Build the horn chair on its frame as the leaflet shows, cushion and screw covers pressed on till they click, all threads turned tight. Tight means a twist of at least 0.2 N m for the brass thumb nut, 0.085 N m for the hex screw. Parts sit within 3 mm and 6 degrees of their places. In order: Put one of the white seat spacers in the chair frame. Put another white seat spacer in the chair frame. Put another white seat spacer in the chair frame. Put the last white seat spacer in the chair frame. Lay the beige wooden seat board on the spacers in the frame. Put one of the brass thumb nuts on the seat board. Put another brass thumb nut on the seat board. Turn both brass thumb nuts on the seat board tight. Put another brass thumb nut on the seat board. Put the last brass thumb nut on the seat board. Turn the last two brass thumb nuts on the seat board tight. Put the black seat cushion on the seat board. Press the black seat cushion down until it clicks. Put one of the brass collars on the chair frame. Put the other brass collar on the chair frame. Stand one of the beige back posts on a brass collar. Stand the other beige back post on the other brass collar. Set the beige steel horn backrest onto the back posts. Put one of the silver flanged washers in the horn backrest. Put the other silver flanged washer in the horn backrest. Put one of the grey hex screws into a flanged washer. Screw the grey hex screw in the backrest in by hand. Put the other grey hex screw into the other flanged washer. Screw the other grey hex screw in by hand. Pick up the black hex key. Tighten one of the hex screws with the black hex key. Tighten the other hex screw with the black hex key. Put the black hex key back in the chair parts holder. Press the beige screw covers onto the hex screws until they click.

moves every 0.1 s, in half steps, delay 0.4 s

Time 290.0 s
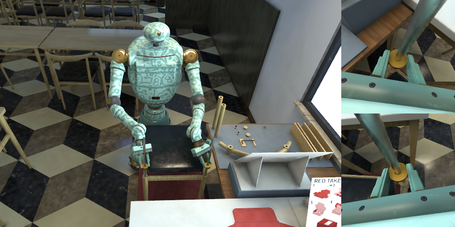C541 R480797470522567429404500471034e422748564 L573798475542567439417500444034e563749579

hold
L500498500500500500500
hold
L500498500
hold
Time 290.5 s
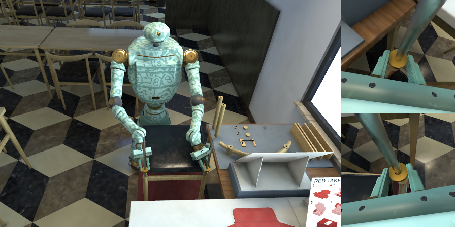C541 R479801470522567429404501471034e423749564 L573802475542567439417501444034e562749578

L500498500
hold
hold
hold
R500500500500500500517 L500498502500500500517
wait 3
R500498502
R496482514 L495484507
R492458529 L485462518498500500500
